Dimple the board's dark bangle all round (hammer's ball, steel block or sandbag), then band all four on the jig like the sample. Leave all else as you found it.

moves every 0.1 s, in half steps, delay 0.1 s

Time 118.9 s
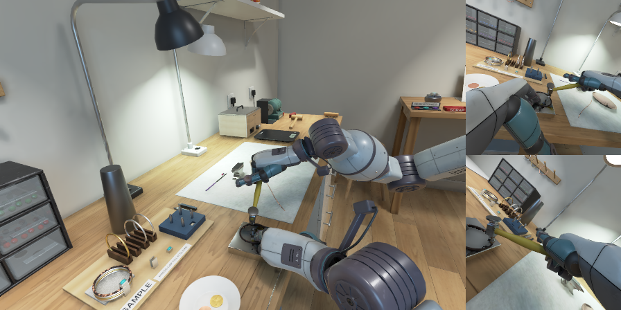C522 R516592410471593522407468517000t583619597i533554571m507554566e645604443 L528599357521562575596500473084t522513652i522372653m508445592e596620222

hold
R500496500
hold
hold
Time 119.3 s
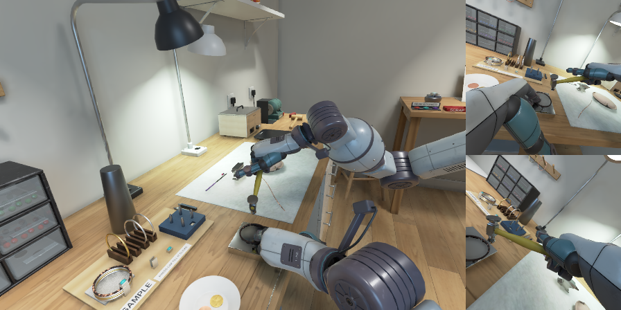C522 R517587410476595520406473519000t583619598i533554571m507554566e641602443 L528599357521562575596500473084t522513652i522372653m508445592e596620222

R500498500500500500500
hold
hold
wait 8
R503500482 L500500488500506500500
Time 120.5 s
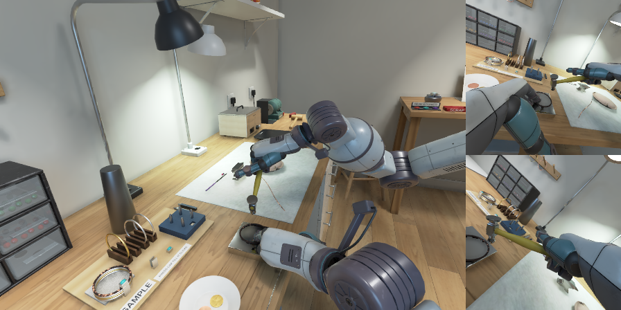C522 R517587410477595521406473519000t583619598i533554571m507554566e640601443 L528599356521562575596500473084t522513652i522372653m508445592e596620222

R504500469497498499500 L500500477500510500500
R502500470 L498500471500512500500
L497498476502510499500
L491498489i500497499
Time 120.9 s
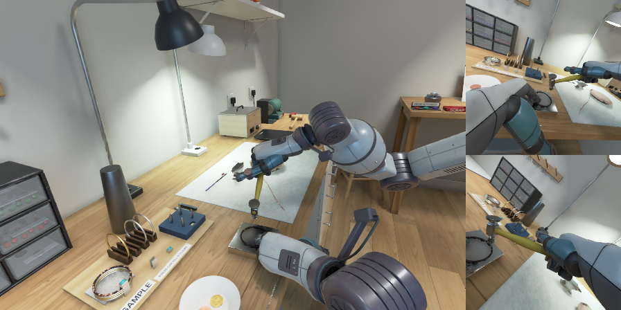C522 R517587405477595520405473518000t583619598i533554571m507554566e639602441 L528599352526562574594500467084t522513652i522372653m508445592e596617218

R501500502 L488500500i500498499
L490502504
hold
hold
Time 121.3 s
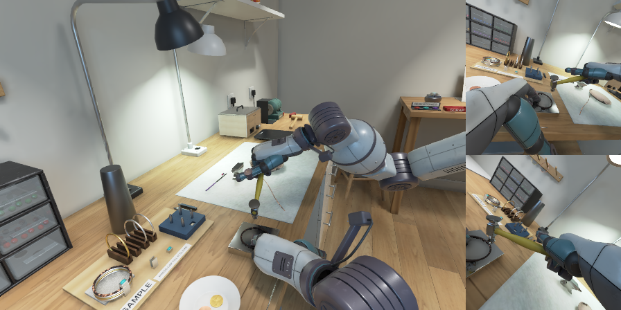C522 R518587405477595520405473518000t583619598i533554571m507554566e639602441 L526599352528562574594500465085t522513652i522371653m508445592e594616216

hold
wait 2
R496418486463496528500 L499496503
R494352475435494550500e515528479 L498492504
R500366481442496543500 L500494504
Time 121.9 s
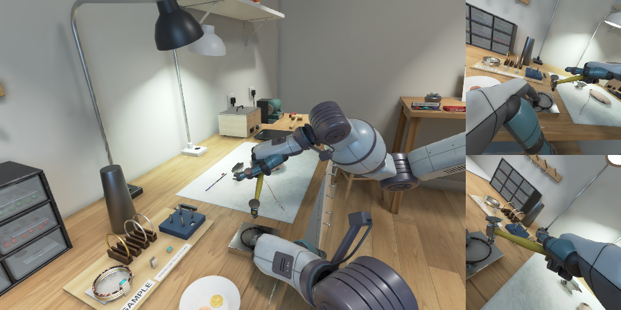C522 R517586405476595519406473518000t583619598i533554571m507554566e640603440 L526599352527562574594500465085t522513652i522371653m508445592e594616217

R502468496480498517500 L501502502
R500630523540500492500 L498508501
R504740547582500479500e589534529 L496506500
R510708539569498482500e574528524
